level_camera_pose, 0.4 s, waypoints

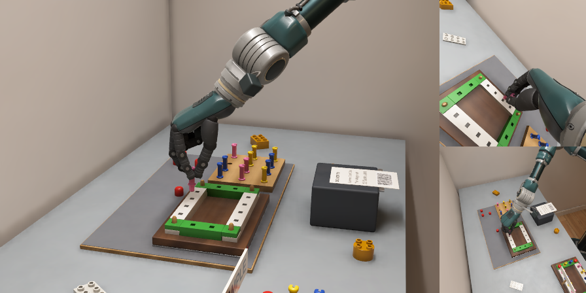R -45 347 884, -3 100 -1, -100 -3 1, 0, tips 16 40 125, 24 51 125, 6 54 126, -10 43 56, -22 42 51. Base. Camera 443, 0 33 95, 100 0 0
R489587471497600499400497501000t500500500i500500500m500500500r500500500l500500500 B500500500

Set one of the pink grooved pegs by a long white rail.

R486587465496600498405496470000t500509497i499496498m499494497r500499501l501499501
